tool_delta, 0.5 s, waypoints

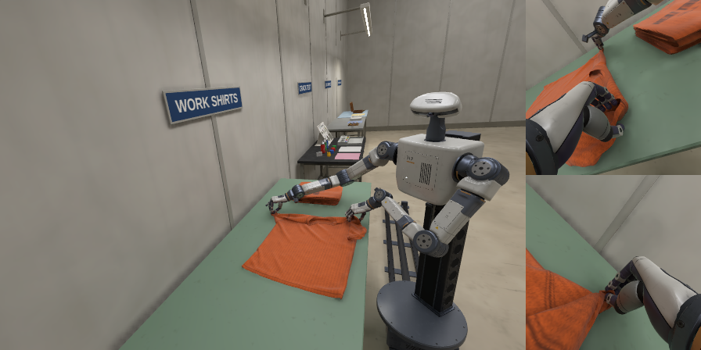R -26 764 1422, -50 87 -1, -87 -50 -1, 0, tips 15 32 123, 21 45 124, 3 43 124, -12 47 121, -28 87 110. L 457 761 1233, -10 97 22, 93 17 -32, 40, tips 15 -19 124, 21 -74 125, 4 -74 125, -13 -75 122, -27 -77 109. Base. Camera 795, -4 33 94, 99 11 0

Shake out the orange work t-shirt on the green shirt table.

R500500500499500499500t504526489i498485492m501495497r500500500l500502499 L507492463501500500499t500500500i499499500m500500500r500500500l500500500 B500500500
